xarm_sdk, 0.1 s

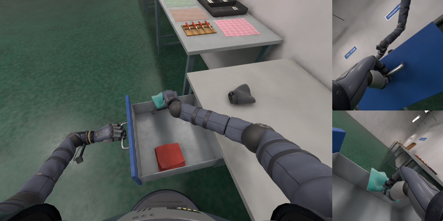R 651 2 726, 35 8 -93, 91 20 36, 1, tips 14 35 125, 21 51 126, 4 51 125, -13 47 121, -28 49 109. L 437 211 703, 16 -75 -65, -15 63 -76, 0, tips 13 -42 123, 20 -50 123, 5 -49 122, -13 -52 121, -29 -58 109. Base. Head 0 54. Camera 124 1 1371, 59 0 -81, 0 -100 0
right.set_servo_cartesian([651.4, 2.1, 726.2, 159.1, 0.0, 102.3])
right.set_gripper_position(6)
right.move_thumb(13.7, 35.3, 124.8)
right.move_index(20.9, 50.6, 125.7)
right.move_middle(3.6, 51.3, 125.4)
right.move_ring(-12.5, 47.4, 121.4)
right.move_little(-27.8, 49.1, 109.4)
left.set_servo_cartesian([437.3, 210.9, 703.4, -130.3, -0.7, -167.1])
left.set_gripper_position(0)
left.move_thumb(13.4, -42.1, 122.8)
left.move_index(19.6, -49.6, 123.2)
left.move_middle(4.7, -48.8, 122.2)
left.move_ring(-12.6, -51.7, 120.7)
left.move_little(-28.6, -58.3, 108.9)
base.move(0.0, 0.0, 0.0)
head.move(0.0, 54.1)

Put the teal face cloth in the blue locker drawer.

right.set_servo_cartesian([641.4, -0.9, 712.9, 159.8, 0.4, 102.3])
right.set_gripper_position(0)
right.move_thumb(16.7, 56.2, 117.1)
right.move_index(20.2, 39.9, 121.4)
right.move_middle(4.5, 46.7, 122.5)
right.move_ring(-12.4, 47.5, 121.9)
right.move_little(-27.8, 49.4, 109.4)
left.set_servo_cartesian([437.4, 211.1, 706.2, -130.4, -0.8, -167.0])
left.move_thumb(20.4, -77.0, 102.9)
left.move_index(19.8, -32.6, 114.2)
left.move_middle(4.9, -44.5, 119.8)
left.move_ring(-12.4, -50.5, 120.2)
left.move_little(-28.2, -55.6, 108.1)
base.move(-0.1, 0.0, 0.0)
head.move(0.0, 53.9)
